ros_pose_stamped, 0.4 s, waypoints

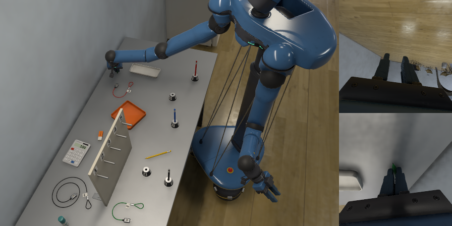R 571 -622 18, -17 -39 -91, 92 -40 0, 8. L 241 586 96, -37 70 -61, -86 -50 -6, 30. Base. Camera 898 853 1476, -26 -54 -80, -89 46 -2
right_pose: {position: {x: 0.5713, y: -0.6218, z: 0.0181}, orientation: {x: 0.817, y: 0.534, z: -0.182, w: 0.120}}
right_gripper: {position: 0.0077}
left_pose: {position: {x: 0.2409, y: 0.5860, z: 0.0956}, orientation: {x: -0.785, y: 0.435, z: 0.369, w: 0.244}}
left_gripper: {position: 0.0297}
base: {forward: 0.0000, left: 0.0000, turn_left: 0.000}

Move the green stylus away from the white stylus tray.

right_pose: {position: {x: 0.5554, y: -0.6230, z: 0.0562}, orientation: {x: 0.834, y: 0.503, z: -0.197, w: 0.111}}
right_gripper: {position: 0.0000}
left_pose: {position: {x: 0.2408, y: 0.5860, z: 0.0956}, orientation: {x: -0.785, y: 0.435, z: 0.369, w: 0.244}}
base: {forward: 0.0000, left: 0.0001, turn_left: 0.000}
